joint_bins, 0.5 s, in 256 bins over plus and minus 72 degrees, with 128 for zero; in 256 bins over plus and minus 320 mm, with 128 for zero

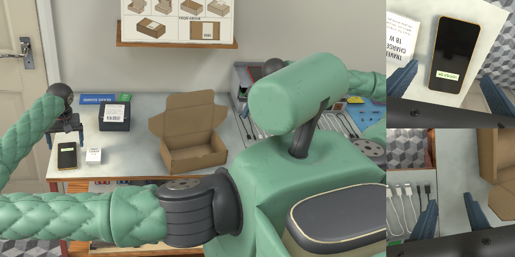R joints 83 64 -82 130 86 -79 67, 612 -232 152, 14 20 -97, 0 98 21, 40. L joints 61 64 -61 106 78 -94 30, 736 436 58, 1 0 -100, 14 99 0, 96. Torso joints 624. Base. Camera -481 509 1062, 72 -33 -61, -36 -93 8

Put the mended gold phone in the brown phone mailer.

128 128 128 128 128 128 128 94 123 128 127 127 124 133 129 205 128 128 128 128
